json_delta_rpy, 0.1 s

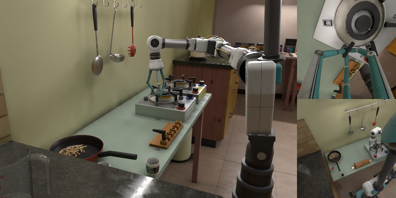R 529 -360 911, -12 5 -99, -99 6 12, 11, tips 0 -9 198, 10 7 201, -11 7 201. Camera 142 1017 1357, 29 -90 -31, -95 -31 1

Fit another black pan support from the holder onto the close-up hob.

{"arm": {"grip": 0.04, "thumb": {"thumb_x": 0.0, "thumb_y": -12.0, "thumb_z": 4.0}, "index": {"index_x": 1.0, "index_y": 0.0, "index_z": 1.0}, "middle": {"middle_x": -1.0, "middle_y": 1.0, "middle_z": 2.0}}}
